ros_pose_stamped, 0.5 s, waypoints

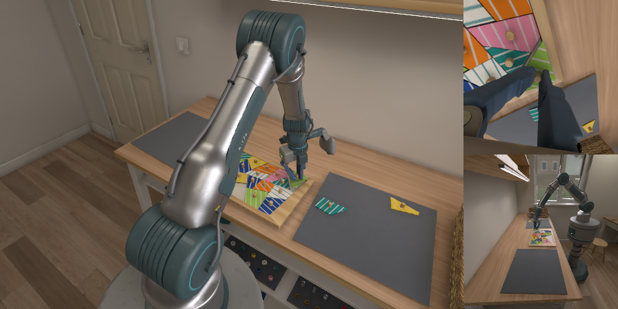R 609 -129 888, 12 -14 -98, 60 -78 18, 12. Base. Camera -176 -191 1580, 72 30 -62, 38 -92 -1
pose: {position: {x: 0.6086, y: -0.1292, z: 0.8880}, orientation: {x: 0.942, y: 0.323, z: 0.033, w: 0.084}}
gripper: {position: 0.0116}
base: {forward: 0.0000, left: 0.0000, turn_left: 0.000}

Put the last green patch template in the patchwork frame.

pose: {position: {x: 0.6092, y: -0.1289, z: 0.8678}, orientation: {x: 0.942, y: 0.323, z: 0.033, w: 0.084}}
gripper: {position: 0.0090}
